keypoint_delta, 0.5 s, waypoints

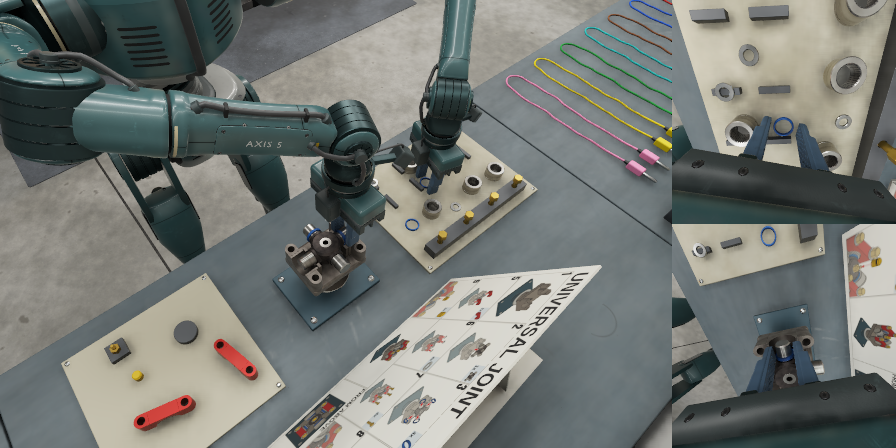R 19 591 380, 0 100 -1, 63 -1 -78, 26. L 191 704 575, 0 100 0, 39 0 -92, 36. Base. Camera 716, 1 83 55, 100 -1 0

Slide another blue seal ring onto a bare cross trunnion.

R499500500491500511510500487 L500500500495500513506500487
